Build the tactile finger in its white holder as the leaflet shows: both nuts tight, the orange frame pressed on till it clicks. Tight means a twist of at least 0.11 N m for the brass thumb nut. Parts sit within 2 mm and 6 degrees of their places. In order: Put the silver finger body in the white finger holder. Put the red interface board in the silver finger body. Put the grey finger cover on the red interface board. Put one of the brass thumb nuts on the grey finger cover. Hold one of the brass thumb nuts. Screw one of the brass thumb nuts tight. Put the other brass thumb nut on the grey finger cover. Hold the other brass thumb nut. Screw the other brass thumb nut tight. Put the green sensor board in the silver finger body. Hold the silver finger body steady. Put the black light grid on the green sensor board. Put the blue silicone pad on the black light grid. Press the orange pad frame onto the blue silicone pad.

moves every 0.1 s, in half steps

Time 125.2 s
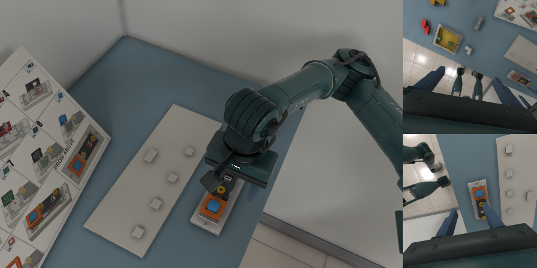C553 R520649328500600500410500543058e574617375 L469606250500600500522500598110e515564192

hold
hold
hold
hold
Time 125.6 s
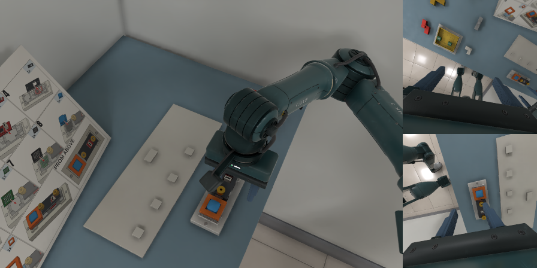C553 R520649328500600500410500543058e574617375 L469606250500600500522500598110e515564192

done
